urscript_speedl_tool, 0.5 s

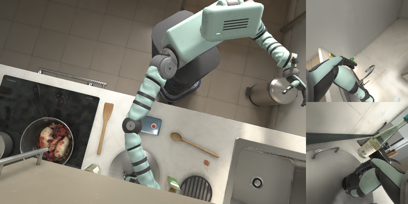R -112 991 -306, 0 100 0, -99 0 10, 34, tips 12 12 104, 18 58 105, 3 58 105. L 649 830 98, -54 -16 -82, -84 7 54, 81, tips 13 10 103, 18 -89 104, 3 -89 105. Base. Camera 1046, 0 100 10, 100 0 0

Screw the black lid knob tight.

speedl(in_tool([0.005, -0.001, 0.000, 0.00, 0.00, -1.37]), a=5) # right
rq_move(104) # right
set_thumb([-0.001, -0.019, 0.001]) # right
set_index([0.000, 0.023, 0.002]) # right
set_middle([0.000, 0.021, 0.001]) # right
speedl(in_tool([0.000, 0.001, 0.000, 0.00, 0.00, 0.00]), a=5) # left
rq_move(0) # left
set_thumb([0.000, 0.000, 0.000]) # left
set_index([0.000, 0.000, 0.000]) # left
set_middle([0.000, 0.000, 0.000]) # left
set_base([0.000, 0.000, 0.000])
